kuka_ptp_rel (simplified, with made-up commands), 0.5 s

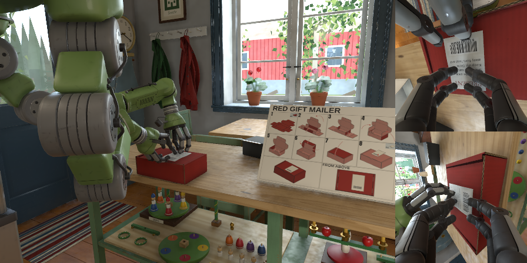R joints -38 -40 67 81 -15 -75 -117, 541 -12 110, 83 -1 -56, -56 2 -83, 21, tips 18 -18 146, 18 19 147, -18 18 147, -18 -18 146. L joints -15 35 45 21 61 -124 -42, 631 -21 93, -8 -29 -95, 20 93 -31, 13, tips 18 15 146, 18 -14 147, -18 -15 147, -18 14 146. Torso joints 706. Base. Camera -281 -665 403, 83 51 -21, 52 -85 -3

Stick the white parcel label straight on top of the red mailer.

R: PTP_REL {A1 -2.51, A2 -3.34, A3 0.28, A4 2.80, A5 -1.27, A6 -1.49, A7 2.82}
R: GRIP(21.4)
L: PTP_REL {A1 -0.02, A2 -0.06, A3 0.08, A4 0.02, A5 0.01, A6 -0.04, A7 0.05}
L: GRIP(23.7)
L: SET_ring({ring_x 0.0, ring_y 1.2, ring_z 0.0})
